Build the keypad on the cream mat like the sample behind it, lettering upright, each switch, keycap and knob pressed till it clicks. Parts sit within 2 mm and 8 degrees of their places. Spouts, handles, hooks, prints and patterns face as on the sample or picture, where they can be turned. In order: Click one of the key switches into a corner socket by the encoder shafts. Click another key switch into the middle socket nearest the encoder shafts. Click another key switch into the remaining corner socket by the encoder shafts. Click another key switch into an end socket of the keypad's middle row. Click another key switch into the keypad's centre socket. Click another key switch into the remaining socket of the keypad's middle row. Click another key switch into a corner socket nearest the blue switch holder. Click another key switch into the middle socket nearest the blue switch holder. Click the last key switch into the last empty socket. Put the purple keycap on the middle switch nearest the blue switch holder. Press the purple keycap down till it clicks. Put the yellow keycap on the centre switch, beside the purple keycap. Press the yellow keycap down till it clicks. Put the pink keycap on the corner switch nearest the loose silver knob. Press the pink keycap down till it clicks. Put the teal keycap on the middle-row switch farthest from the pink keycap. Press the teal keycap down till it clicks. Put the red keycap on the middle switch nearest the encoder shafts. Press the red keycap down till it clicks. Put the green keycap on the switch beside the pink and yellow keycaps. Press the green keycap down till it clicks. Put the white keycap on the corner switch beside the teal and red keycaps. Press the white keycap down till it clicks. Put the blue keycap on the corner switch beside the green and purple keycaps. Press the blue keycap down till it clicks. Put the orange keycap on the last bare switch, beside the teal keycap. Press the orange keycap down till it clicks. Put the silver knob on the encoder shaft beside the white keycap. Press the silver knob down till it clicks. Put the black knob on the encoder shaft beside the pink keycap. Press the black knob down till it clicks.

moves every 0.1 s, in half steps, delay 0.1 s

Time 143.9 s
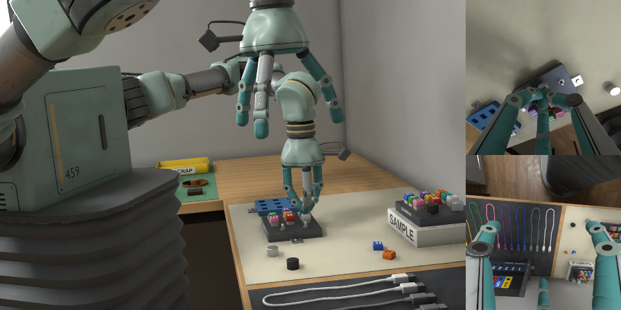C510 R513522432500600500536500593142t500418647i571541647m429541647e469477379 L530580521500600500506500400000t500505646i505497646m496497646e505509586

L512492481500504500500t500462465i458524446m543525444
L529488459500508500500t500473477i467519464m534520462
L552492432500512500500t500497493i491506490m509506489
L569500410500516500500t500516500i512494500m487493500
L581512395500518500500t500517501i515491501m484491501
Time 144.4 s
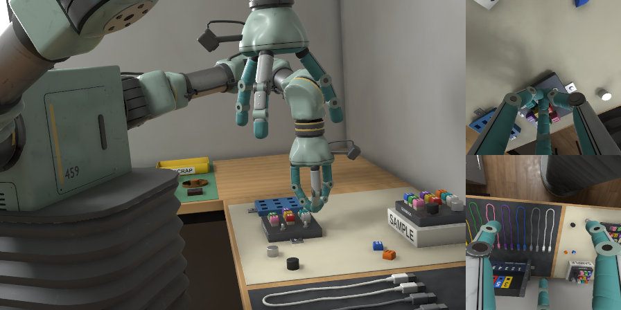C510 R513522432500600500536500593142t500418647i571541647m429541647e469477379 L537579512500600500500500400000t500509644i507497644m494497644e512507577

L588518388500520498500i514491503m486491503
L586522389500520498500
L581526395500520498500i503498501
L565526413500516498500
L548524433500514498500t500499500m501500500
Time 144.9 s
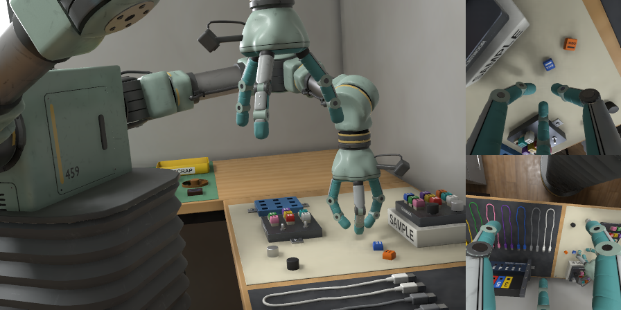C510 R513522432500600500536500593142t500418647i571541647m429541647e469477379 L553583493499600501488501401030t500523646i520489646m480489647e523508557

L527516461i499500500m501500500
L512506481
hold
hold
hold
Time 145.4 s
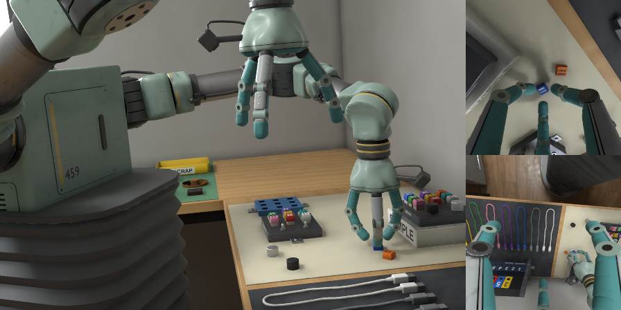C510 R513522432500600500536500593142t500418647i571541647m429541647e469477379 L558586486500600501483501401029t500522646i519489646m481489647e526510546

hold
L498510500
L496518502498500500500
L496518502
hold
hold
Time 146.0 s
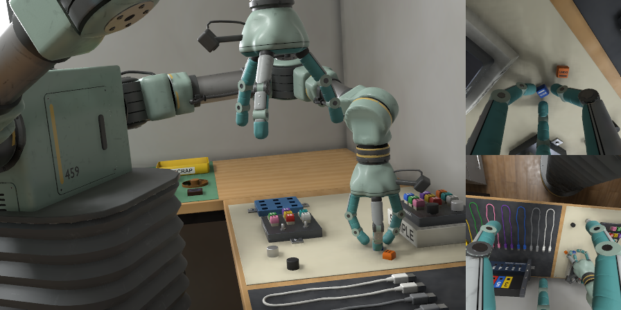C510 R513522432500600500536500593142t500418647i571541647m429541647e469477379 L558589486500600500483500401029t500522646i519489646m481489647e526512547

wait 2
L498498500t500496500i496502500m504503500
hold
Lt500496500i496502500m504503500
Lt500496500i496503500m505503500
Lt500496500i496503500
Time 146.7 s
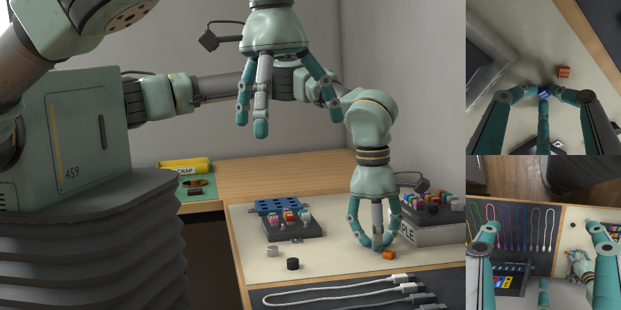C510 R513522432500600500536500593142t500418647i571541647m429541647e469477379 L558589486500600500483500401020t500518646i516491647m484491647e526512547

Lt500498501i500501500m501500500
Lt500498498i495502497m505502497
Lt500495497i491504495m509505495
L496494498
L496486498t500495498
